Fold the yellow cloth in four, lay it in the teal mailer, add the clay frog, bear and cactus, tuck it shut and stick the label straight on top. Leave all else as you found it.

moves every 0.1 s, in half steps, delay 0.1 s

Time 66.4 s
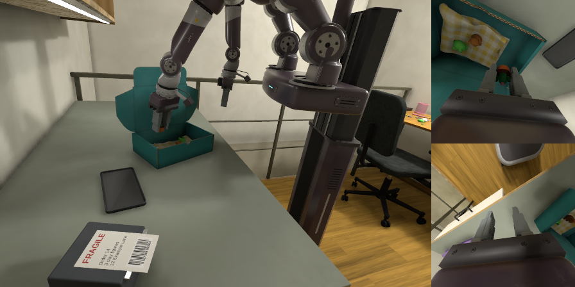C524 R516569522493600500493500400040e522442522 L458577447483598512439499421030e509463431

L506570548502520500500
L503582520
L501576504
L502560500
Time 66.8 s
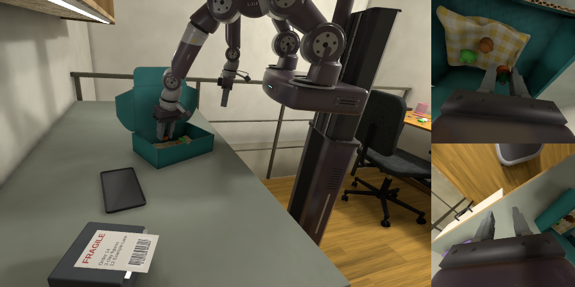C524 R516569522493600500493500400040e522442522 L460592457486598515429500430030e506475439

L502542501500500502513
L502522501
L502504500
hold
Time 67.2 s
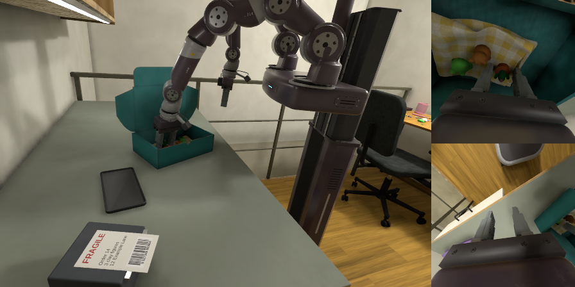C524 R516569522493600500493500400040e523442522 L460600457485598515429500430043e505484439

L502490500
L502462500
L501430498
L498408490500502500500
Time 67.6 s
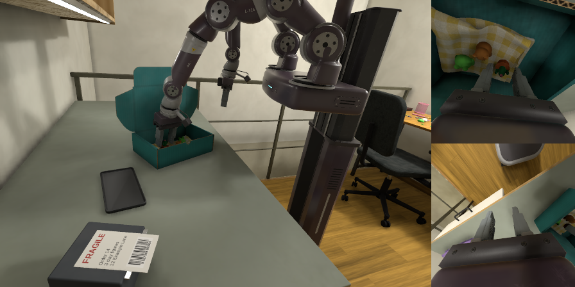C524 R516569522493600500493500400040e522442522 L460594457485598515429500430043e505481439

L493398479499510502500
L479402452490538509500
R497494497500496500500 L465412427484566517500
R477476483501480498500 L455420414481580521500
